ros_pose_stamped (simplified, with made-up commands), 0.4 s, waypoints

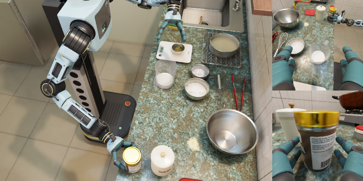R 381 -577 52, 86 -50 -12, -50 -86 0, 82, tips 19 -49 131, 19 50 131, -19 50 131, -19 -50 131. L 464 21 279, 9 -77 -64, -98 -17 6, 112, tips 19 66 131, 19 -66 131, -19 -66 131, -19 66 131. Camera 535 -928 1093, -17 57 -80, 97 23 -4
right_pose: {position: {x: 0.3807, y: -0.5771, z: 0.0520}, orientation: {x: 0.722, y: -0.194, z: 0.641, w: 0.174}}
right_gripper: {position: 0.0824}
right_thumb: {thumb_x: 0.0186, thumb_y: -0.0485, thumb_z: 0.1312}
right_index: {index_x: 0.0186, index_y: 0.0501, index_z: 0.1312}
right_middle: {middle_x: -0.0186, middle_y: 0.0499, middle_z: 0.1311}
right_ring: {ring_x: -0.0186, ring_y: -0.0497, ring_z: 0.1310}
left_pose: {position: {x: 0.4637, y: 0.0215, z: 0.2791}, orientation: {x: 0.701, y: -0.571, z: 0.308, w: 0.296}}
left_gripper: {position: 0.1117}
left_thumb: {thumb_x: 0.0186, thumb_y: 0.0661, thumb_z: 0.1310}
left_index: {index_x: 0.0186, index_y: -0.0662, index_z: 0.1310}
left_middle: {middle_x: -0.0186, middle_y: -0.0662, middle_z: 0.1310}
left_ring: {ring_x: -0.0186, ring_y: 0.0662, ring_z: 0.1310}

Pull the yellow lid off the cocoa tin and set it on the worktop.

right_pose: {position: {x: 0.3806, y: -0.5769, z: 0.0521}, orientation: {x: 0.722, y: -0.194, z: 0.641, w: 0.175}}
right_gripper: {position: 0.0547}
right_thumb: {thumb_x: 0.0186, thumb_y: -0.0090, thumb_z: 0.1228}
right_index: {index_x: 0.0186, index_y: -0.0066, index_z: 0.1141}
right_middle: {middle_x: -0.0186, middle_y: -0.0067, middle_z: 0.1141}
right_ring: {ring_x: -0.0186, ring_y: 0.0073, ring_z: 0.1140}
left_pose: {position: {x: 0.4638, y: 0.0217, z: 0.2790}, orientation: {x: 0.701, y: -0.571, z: 0.308, w: 0.296}}
